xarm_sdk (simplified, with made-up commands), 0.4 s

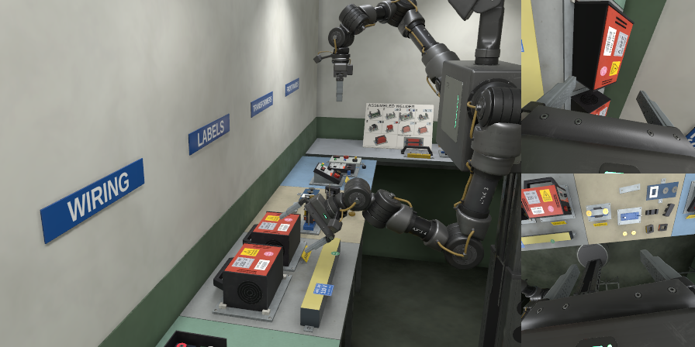R 452 -356 1359, 0 0 -100, 0 -100 0, 110. L 566 196 1045, 78 -10 -61, 61 -8 79, 110. Base. Camera 479 1523 1612, 14 -95 -28, -99 -14 -1
right.set_servo_cartesian([451.6, -356.0, 1358.9, -179.9, 0.1, 0.0])
right.set_gripper_position(850)
left.set_servo_cartesian([566.3, 196.2, 1045.2, 127.8, -0.2, 82.4])
left.set_gripper_position(850)
base.move(0.0, 0.0, 0.0)

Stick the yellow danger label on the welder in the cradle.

right.set_servo_cartesian([451.5, -356.0, 1359.1, -179.9, 0.0, 0.0])
left.set_servo_cartesian([543.6, 198.2, 1056.2, 124.3, -0.1, 82.4])
